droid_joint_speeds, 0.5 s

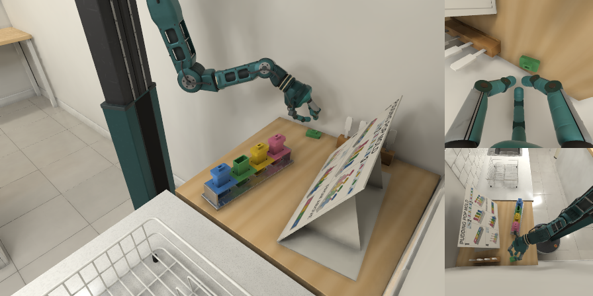R joints -8 7 99 -22 -49 -120, 582 72 1004, 48 30 -82, -76 61 -23, 13, tips 0 -15 153, 13 7 152, -13 7 152. Torso joints 838. Base. Camera 599 -906 1549, -28 76 -59, 95 32 -5

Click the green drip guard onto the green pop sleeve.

[0.03, 0.01, -0.10, 0.23, 0.21, -0.35, 0.91, 0.000, 0.000, 0.000, 0.000, 0.000, 0.000, 0.000, 0.000, 0.000, 0.000, 0.000, 0.000, 0.000]
